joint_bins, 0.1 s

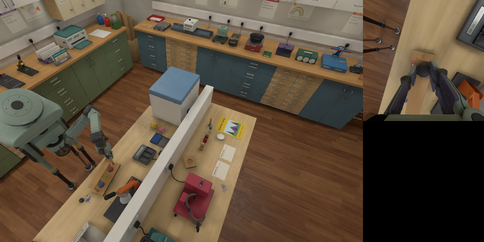R joints -79 115 67 107 58 102 -152, 615 120 163, 0 0 -100, 91 41 0, 29. Torso joints 590. Base. Camera 1410 -208 1384, -30 56 -77, 88 48 1

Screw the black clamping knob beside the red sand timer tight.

131 122 124 128 132 134 161 47 128 128 128 128
